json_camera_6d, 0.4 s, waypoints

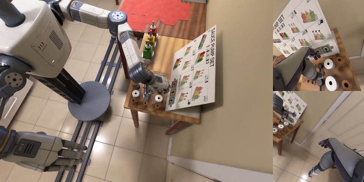R -215 162 409, 3 40 92, 97 20 -12, 96, tips 15 -12 123, 21 106 124, 4 106 125, -13 107 122, -28 104 102. L 123 4 750, 3 40 91, -99 13 -3, 52, tips 15 -13 125, 24 -80 126, 6 -81 125, -10 -40 66, -21 -39 60. Base. Camera 1626, -3 -40 -92
{"right": {"position": [-0.215, 0.162, 0.409], "rotation": [0.232, -0.895, 0.381, 0.972, 0.201, -0.120], "gripper": 0.096, "thumb": [0.015, -0.012, 0.123], "index": [0.021, 0.106, 0.124], "middle": [0.004, 0.106, 0.125], "ring": [-0.013, 0.107, 0.122], "little": [-0.028, 0.104, 0.102]}, "left": {"position": [0.123, 0.004, 0.750], "rotation": [0.130, 0.906, -0.403, -0.991, 0.129, -0.029], "gripper": 0.052, "thumb": [0.015, -0.013, 0.125], "index": [0.024, -0.080, 0.126], "middle": [0.006, -0.081, 0.125], "ring": [-0.010, -0.040, 0.066], "little": [-0.021, -0.039, 0.060]}, "base": [0.000, 0.000, 0.000]}

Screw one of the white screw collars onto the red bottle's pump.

{"right": {"position": [-0.215, 0.162, 0.409], "rotation": [0.232, -0.896, 0.379, 0.972, 0.200, -0.121], "gripper": 0.096, "thumb": [0.015, -0.012, 0.123], "index": [0.021, 0.106, 0.124], "middle": [0.004, 0.106, 0.125], "ring": [-0.013, 0.107, 0.122], "little": [-0.028, 0.104, 0.102]}, "left": {"position": [0.128, 0.033, 0.763], "rotation": [0.207, 0.894, -0.397, -0.978, 0.199, -0.062], "gripper": 0.053, "thumb": [0.015, -0.013, 0.125], "index": [0.023, -0.080, 0.126], "middle": [0.006, -0.080, 0.125], "ring": [-0.010, -0.040, 0.066], "little": [-0.021, -0.039, 0.060]}, "base": [0.000, 0.000, 0.000]}
